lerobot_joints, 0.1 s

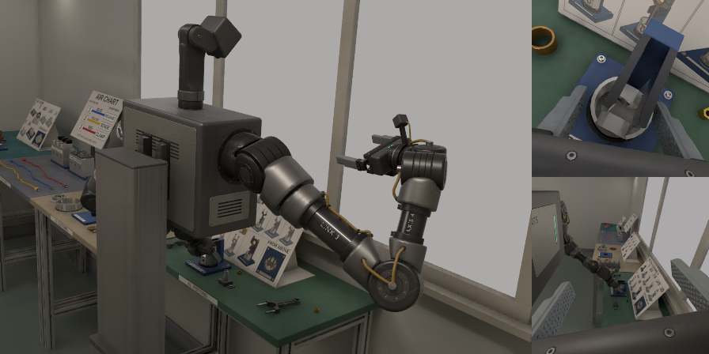R joints 17 56 43 130 -69 56 -108, 324 -315 618, 10 99 -7, 94 -7 33, 110. L joints -8 46 -29 100 5 -46 -119, 449 441 41, 64 18 -75, 27 -96 0, 74. Torso joints 933. Base. Camera -778 -1217 920, 64 72 -26, 75 -65 6
{"right_j1.pos": 17.4, "right_j2.pos": 55.5, "right_j3.pos": 43.2, "right_j4.pos": 130.0, "right_j5.pos": -69.2, "right_j6.pos": 56.2, "right_j7.pos": -108.1, "right_grip.pos": 100, "left_j1.pos": -8.1, "left_j2.pos": 46.0, "left_j3.pos": -29.3, "left_j4.pos": 100.1, "left_j5.pos": 5.2, "left_j6.pos": -45.7, "left_j7.pos": -118.8, "left_grip.pos": 68, "t1.pos": 933.0, "forward.pos": 0.0, "left.pos": 0.0, "turn_left.pos": 0.0}

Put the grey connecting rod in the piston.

{"right_j1.pos": 17.4, "right_j2.pos": 55.5, "right_j3.pos": 43.2, "right_j4.pos": 130.0, "right_j5.pos": -69.3, "right_j6.pos": 56.3, "right_j7.pos": -108.0, "right_grip.pos": 100, "left_j1.pos": -11.9, "left_j2.pos": 47.8, "left_j3.pos": -29.7, "left_j4.pos": 105.4, "left_j5.pos": 9.0, "left_j6.pos": -47.7, "left_j7.pos": -119.9, "left_grip.pos": 68, "t1.pos": 933.1, "forward.pos": 0.0, "left.pos": 0.0, "turn_left.pos": 0.0}
